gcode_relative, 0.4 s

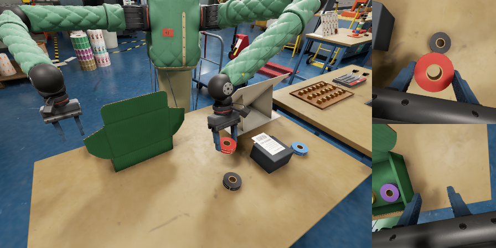R 783 -420 159, 16 7 -98, 42 -91 0, 50. L 859 139 138, 32 15 -94, 43 -91 0, 67. Base. Camera 1326 -66 611, -78 9 -62, 10 99 1

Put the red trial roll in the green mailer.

T2 G91 G1 X-105.7 Y-35.6 Z1.4 A0.0 B0.0 C0.0 S57.2
